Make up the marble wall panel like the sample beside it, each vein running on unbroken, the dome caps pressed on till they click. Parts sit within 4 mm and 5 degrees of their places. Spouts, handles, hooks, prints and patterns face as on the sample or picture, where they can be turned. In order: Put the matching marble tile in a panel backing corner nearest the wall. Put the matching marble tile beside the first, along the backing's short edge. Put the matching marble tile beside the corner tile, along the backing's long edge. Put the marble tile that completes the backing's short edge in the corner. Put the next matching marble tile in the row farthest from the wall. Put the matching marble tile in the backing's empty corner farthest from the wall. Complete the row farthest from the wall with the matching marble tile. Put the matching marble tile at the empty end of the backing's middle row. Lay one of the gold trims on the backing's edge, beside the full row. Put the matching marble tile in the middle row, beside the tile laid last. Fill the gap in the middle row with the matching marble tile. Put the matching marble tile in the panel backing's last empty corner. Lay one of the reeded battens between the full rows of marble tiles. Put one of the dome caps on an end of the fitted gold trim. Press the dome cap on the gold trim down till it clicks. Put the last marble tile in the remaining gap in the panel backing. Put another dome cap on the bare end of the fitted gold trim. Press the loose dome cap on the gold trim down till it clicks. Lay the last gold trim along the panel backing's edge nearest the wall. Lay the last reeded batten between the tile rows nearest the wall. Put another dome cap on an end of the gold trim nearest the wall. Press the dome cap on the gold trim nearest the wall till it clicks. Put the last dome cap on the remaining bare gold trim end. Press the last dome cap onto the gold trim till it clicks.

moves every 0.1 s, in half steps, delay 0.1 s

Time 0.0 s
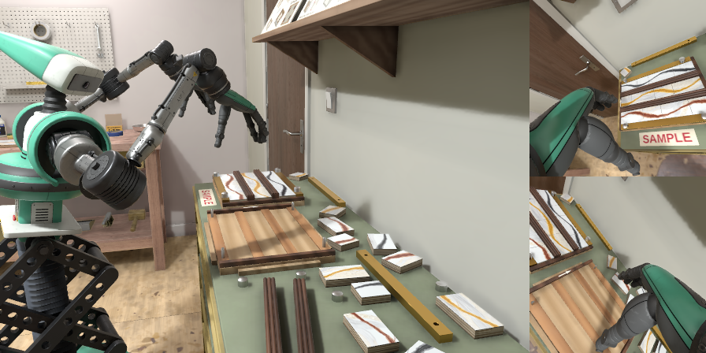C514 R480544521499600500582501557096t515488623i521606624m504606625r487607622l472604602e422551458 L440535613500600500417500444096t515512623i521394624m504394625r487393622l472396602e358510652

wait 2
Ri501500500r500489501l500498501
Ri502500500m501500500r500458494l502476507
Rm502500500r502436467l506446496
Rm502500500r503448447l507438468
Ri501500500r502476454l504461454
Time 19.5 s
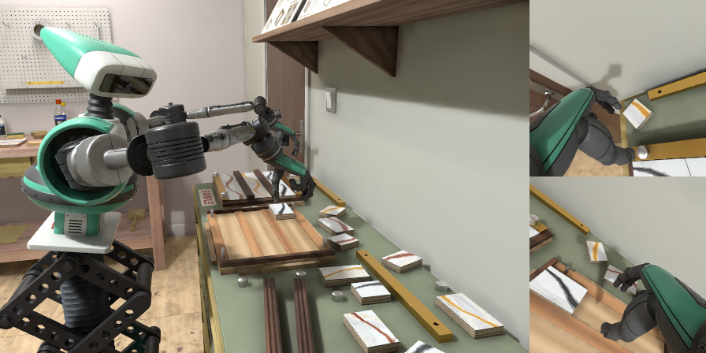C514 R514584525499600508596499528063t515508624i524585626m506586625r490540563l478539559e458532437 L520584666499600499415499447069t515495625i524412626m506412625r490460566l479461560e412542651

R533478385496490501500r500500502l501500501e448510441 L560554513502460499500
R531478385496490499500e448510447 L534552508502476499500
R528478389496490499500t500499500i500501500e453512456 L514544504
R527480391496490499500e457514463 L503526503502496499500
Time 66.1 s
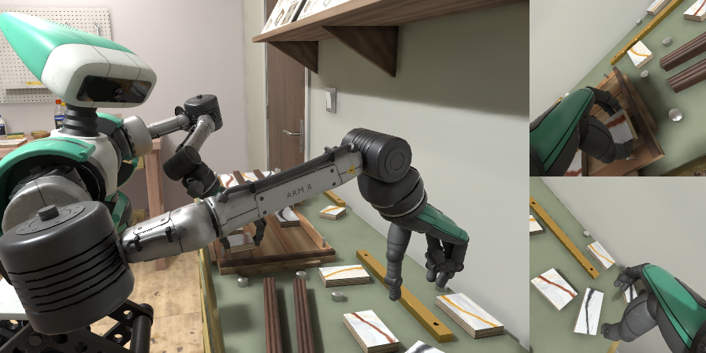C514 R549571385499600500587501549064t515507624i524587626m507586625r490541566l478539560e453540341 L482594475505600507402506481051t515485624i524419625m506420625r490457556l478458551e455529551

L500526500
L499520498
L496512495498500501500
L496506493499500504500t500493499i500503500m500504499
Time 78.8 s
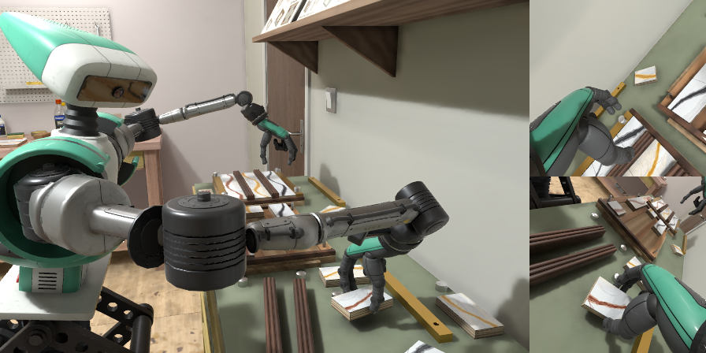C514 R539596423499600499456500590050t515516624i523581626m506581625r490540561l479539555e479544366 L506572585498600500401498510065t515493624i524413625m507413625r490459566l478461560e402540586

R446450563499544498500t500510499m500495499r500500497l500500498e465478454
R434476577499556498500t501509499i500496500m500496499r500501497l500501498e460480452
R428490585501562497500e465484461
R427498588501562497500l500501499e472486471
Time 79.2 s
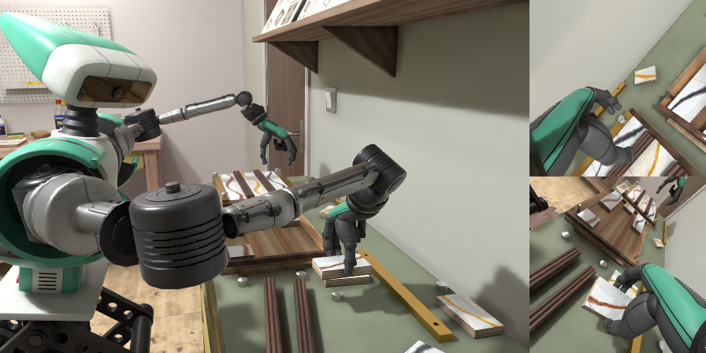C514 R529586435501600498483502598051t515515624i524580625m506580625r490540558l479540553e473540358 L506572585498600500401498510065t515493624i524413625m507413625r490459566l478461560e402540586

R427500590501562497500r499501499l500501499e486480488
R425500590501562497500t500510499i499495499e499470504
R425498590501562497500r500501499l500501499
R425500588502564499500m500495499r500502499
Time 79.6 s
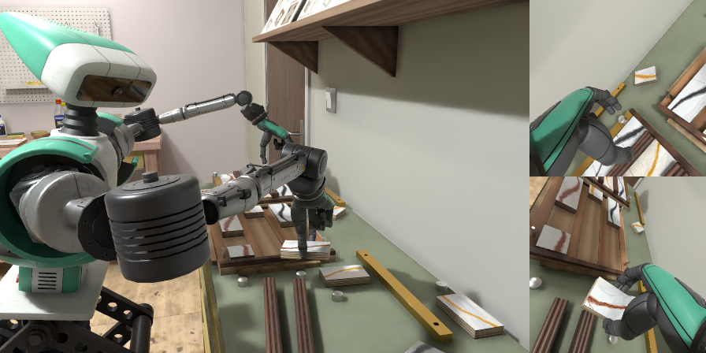C514 R514585453502600497527502596051t515515624i524580625m506581625r490541557l478541551e470535355 L506571585498600500401498510065t515493624i524413625m507413625r490459566l478461560e402540586

R427498590502564499500t501510499
R427498590501564497500
R429496589501564497500e549446625
R429496589499564498500e543446646
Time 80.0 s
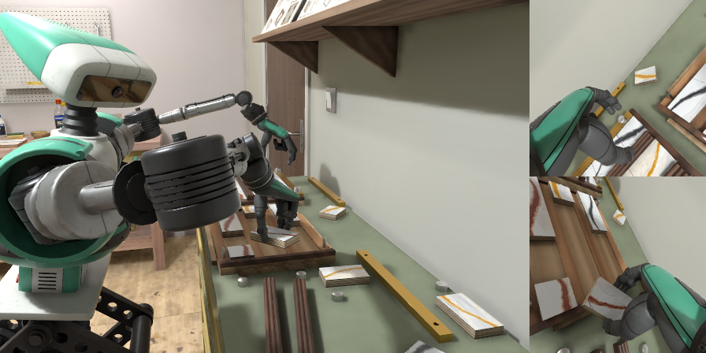C514 R499585471503600496566502575051t515515624i523580625m506580625r490543556l478542551e479527369 L506572585498600500401498510065t515493624i524413625m507413625r490459566l478461560e402540586

R429498589500564500500e528452665
R431502587500560500500
R436510577500554500500
R454522554500536500500
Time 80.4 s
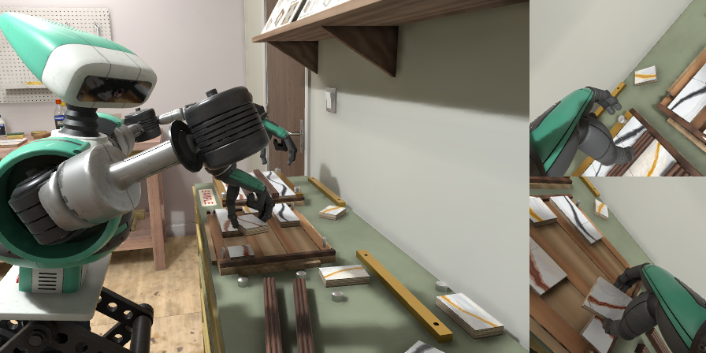C514 R485585489502600494592501539051t515515624i523580625m506580625r490543556l478542551e485517401 L506572585498600500401498510065t515493624i524413625m507413625r490459566l478461560e402540586

R475530529500518500500
R492522509
R498510501
hold
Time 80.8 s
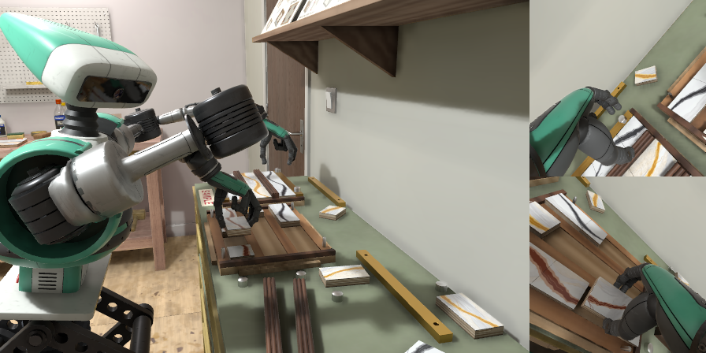C514 R478590497501600493598500522051t515515624i523580625m506580625r490543556l478542551e484518417 L506572585498600500401498510065t515493624i524413625m507413625r490459566l478461560e402540586

hold
R498510501499500498500
R498522501499500496500
R497526499
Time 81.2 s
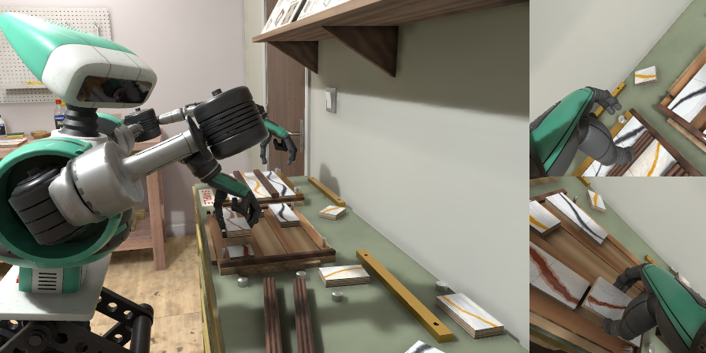C514 R478591497501600493597500522051t515515624i523580625m506580625r490543556l478542551e485519418 L506572585498600500401498510065t515493624i524413625m507413625r490459566l478461560e402540586

R500520500
R499510503
R497504505
R496506501507500496500e497494503
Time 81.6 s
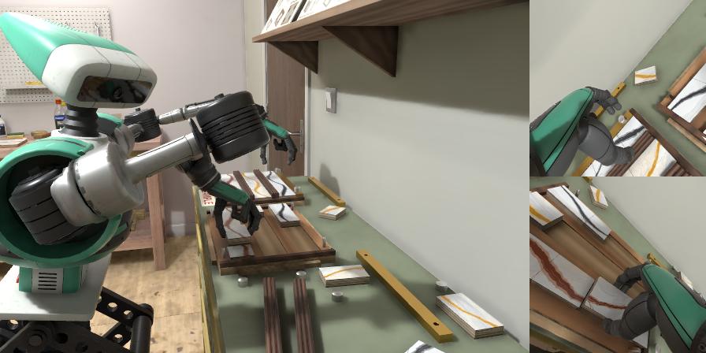C514 R478596497503600493597499522051t515515624i523580625m506580625r490543556l478542551e485520420 L506572585498600500401498510065t515493624i524413625m507413625r490459566l478461560e402540586

R497512497513500490500
R496514495512498490500
R497516497506500494500
R497508499502500499500
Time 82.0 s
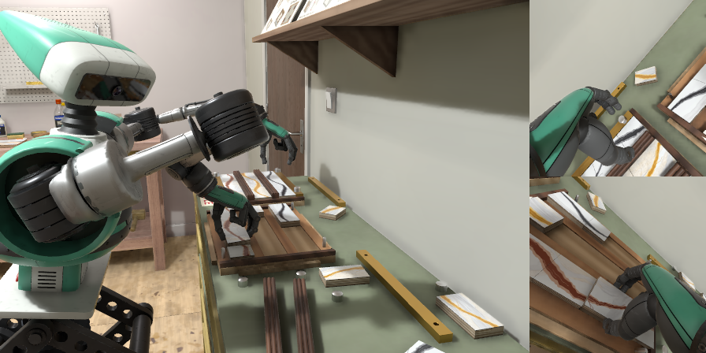C514 R477598497508600499597493523051t515515624i523580625m506580625r490543556l478542551e485520420 L506572585498600500401498510065t515493624i524413625m507413625r490459566l478461560e402539586

R496504499499500503500t500508499i500496500m500497499
R496504499497500509500t500503500i500499500m500499500
R500504500498500513500t500499500i500501500m500501500
R502502499499500511500t500498500i500501500m500501500
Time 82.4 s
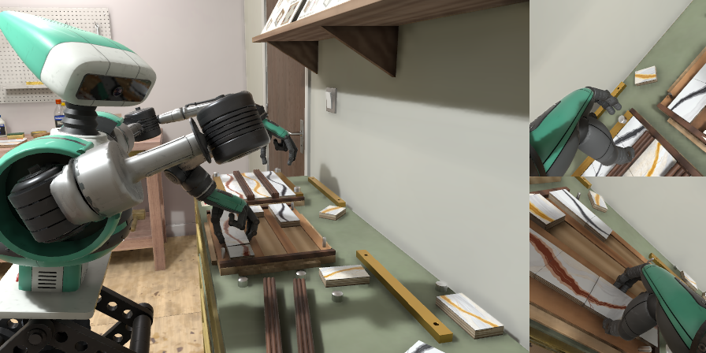C514 R477600497506600499597495522051t515515624i524581625m507581625r490543556l478542551e485521420 L506572585498600500401498510065t515493624i524413625m507413625r490459566l478461560e402540586

Rt500497500i500501500m500501500
Rt500497500i500502500m500502500
Rt500496500i500504500m500503500
Ri500503500m500503500
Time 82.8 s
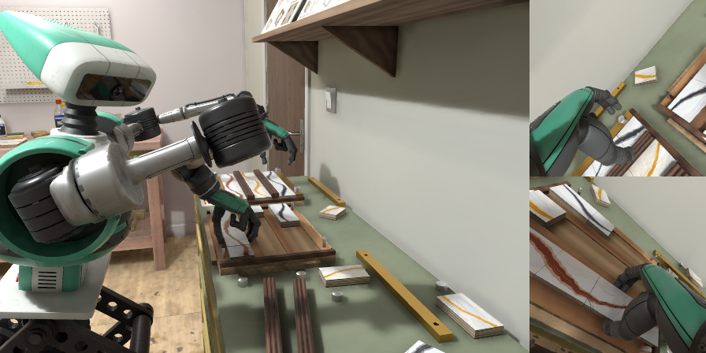C514 R477600497501600499597499522056t515512624i524583625m507583625r490543556l478542551e486522418 L506572585498600500401498510065t515493624i524413625m507413625r490459566l478461560e402540586

R500500500i500501500m500501500r500498503l500499503
Rr500497504
Rt500499500r500498507l501498506
R500488500l500499504
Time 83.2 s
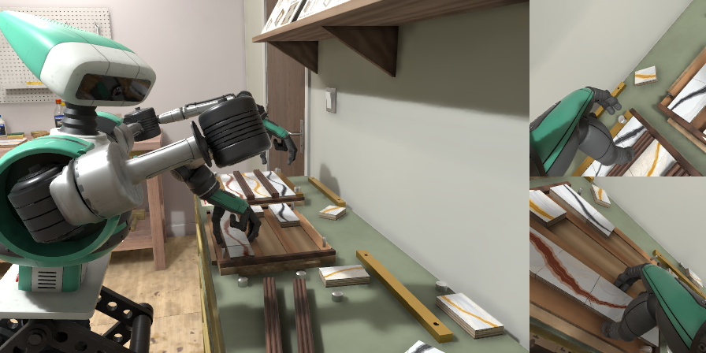C514 R477600497501600499597499522061t515509624i524585625m507585625r490541558l478541553e486522418 L506572585498600500401498510065t515493624i524413625m507413625r490459566l478461560e402540586

R499468498r500499503l500500503
R519456486500514500500r500500502l500500502
R549460468500540500500r500500502
R576474453500562500500m500501500r500500502e498490482
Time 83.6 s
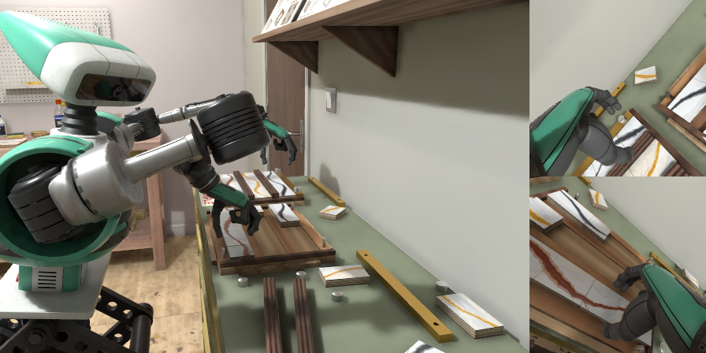C514 R478595496501600499598499519062t515509624i524585625m507585625r490540563l478540557e486520416 L506572585498600500401498510065t515493624i524413625m507413625r490459566l478461560e402540586

R589488443498572501500r500500502l501500501e500496485
R596496439500576500500t500499500i500501500e503506484
R598498438500578500500e507514487
R598498438500578500500l500499501e507516489
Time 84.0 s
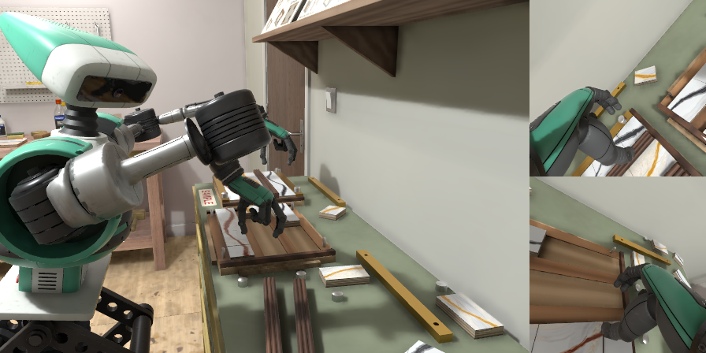C514 R496591485500600498596499471062t515508624i524585625m507586625r490540566l479540559e486520412 L506572585498600500401498510065t515493624i524413625m507413625r490459566l478461560e402540586

R595500437500578500500e501504497
R595502437499578498500t500499500m500501500e498498507 Le500498500
R599498440499578498500e502508514
R595496441499574498500e504518513
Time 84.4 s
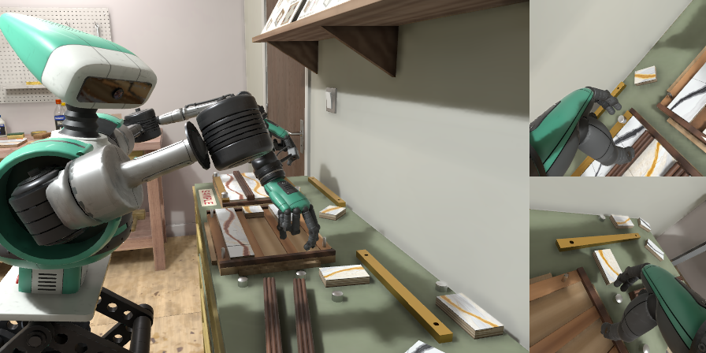C514 R516592472499600498565499424063t515508624i524586625m507586625r490540566l479539560e487521411 L506572585498600500401498510065t515493624i524413625m507413625r490459566l478461560e402540586

R588506441500570500500e507530517
R573512452499556498500
R551524467499534498500
R526524483499514498500
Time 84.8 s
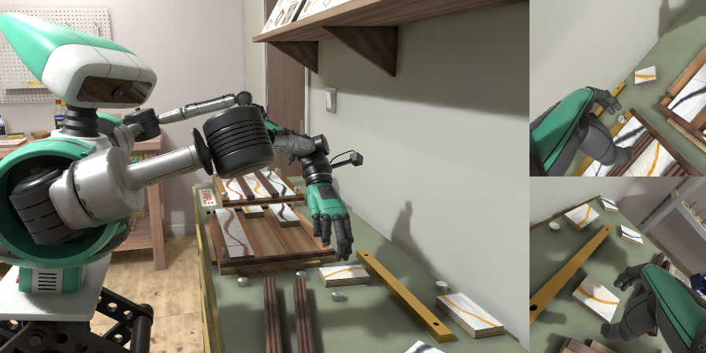C514 R534592461499600499521499402064t515507624i524586625m507587625r490540566l479539560e488527414 L506572585498600500401498510065t515493624i524413625m507413625r490459566l478461560e402540586

R508512493
hold
R500500500500500500500
R500500500
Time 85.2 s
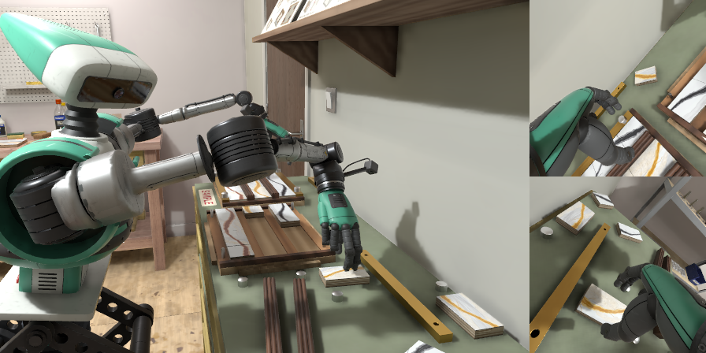C514 R537596458500600498514498401064t515507624i524586625m507587625r490540566l479539560e489529415 L506572585498600500401498510065t515493624i524413625m507413625r490459566l478461560e402540586

hold
R498508501
R500524500502500499500
R500536500t500502500i500498500m500499500
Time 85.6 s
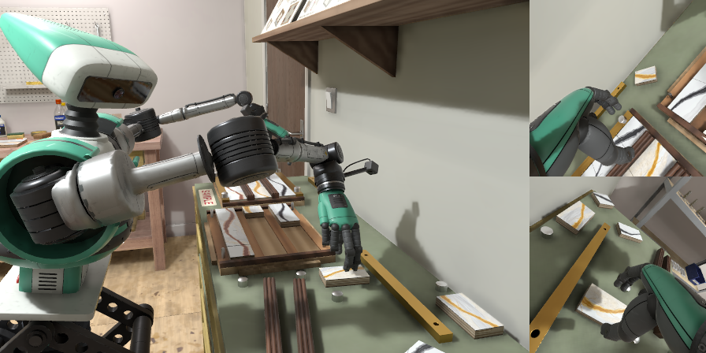C514 R538596458499600498514498401064t515507624i524586625m507587625r490540566l479539560e489530415 L506572585498600500401498510065t515493624i524413625m507413625r490459566l478461560e402540586

R500538500t500507500i500496500m500497500r500500499l500500499
R500530500t500505500i500494500m500495500r499500500l501500500
R500518500t500505500i500495500m500495500r500500501
Rt500503500i500496500m500495500r500500501
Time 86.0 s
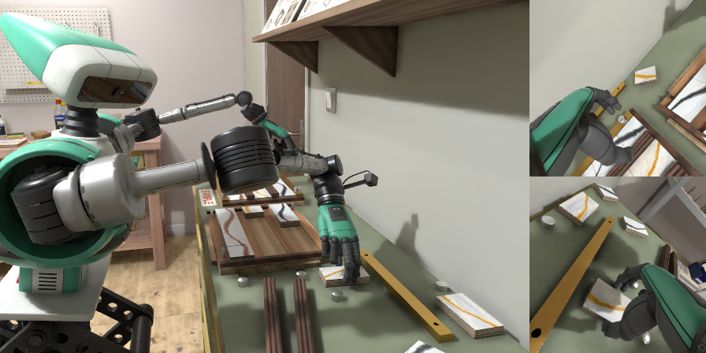C514 R538603458500600499514499401056t515512624i524582625m507584625r490540566l479539559e489534416 L506572585498600500401498510065t515493624i524413625m507413625r490459566l478461560e402540586

R498500501t500504500i500498500m500499500
Rt501512499i500494500m500496499r500500497l500500498
Rt501521497i499490499m499492498l500500497
R500488500t501521496m499491498r500500497
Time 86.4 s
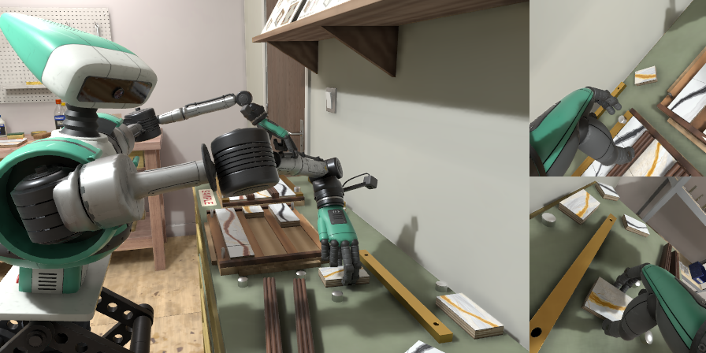C514 R537604459500600499514499401052t515514624i524580625m507581625r490540566l479539559e489534416 L506572585498600500401498510065t515493624i524413625m507413625r490459566l478461560e402540586

R500468500t501520497i499488499m500490499r500500497l501500497
R495444504500492500500t501516498i499489499m500491499r500500497
R483426512500478500500t501513498i500491499m500493499r500500497l501501498e490448487
R471432522498460501500t501511499i499493500m500494499r500500497l500500498
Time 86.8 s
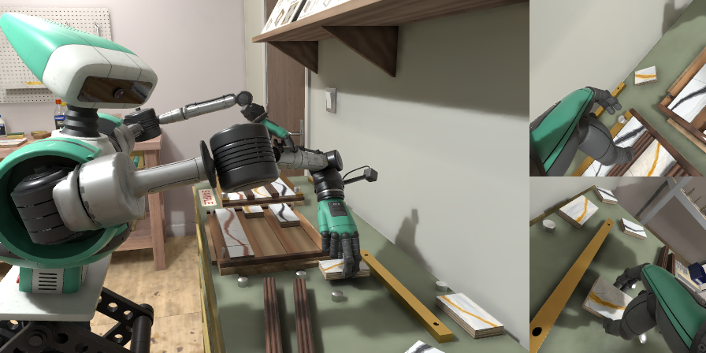C514 R537599459500600499516499401050t515515624i524580625m506580625r490540562l479539556e489531415 L506572585498600500401498510065t515493624i524413625m507413625r490459566l478461560e402540586

R460460531497444499500t501509499i500494499m500496499l500500498
R452486536497434499500t501508499i499495499m500497499r500501497l500500498
R451496536497432499500t501507499i500496499l500501499
R451498538497432499500
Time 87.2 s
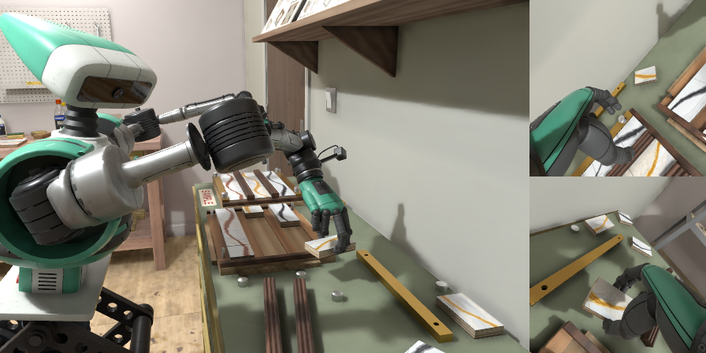C514 R530589465501600498551498414051t515514624i524579625m507580625r490540559l479539553e487522410 L506572585498600500401498510065t515493624i524413625m507413625r490459566l478461560e402540586

R451500538497432499500t501509499i500495500r500502499l500501500e492476480
R451498538499430498500t500511499i499494500m500496500l500501499e491476478
R451498536499430498500e492482475
R451500536499432498500m500495499r499501499l500501499e495490470
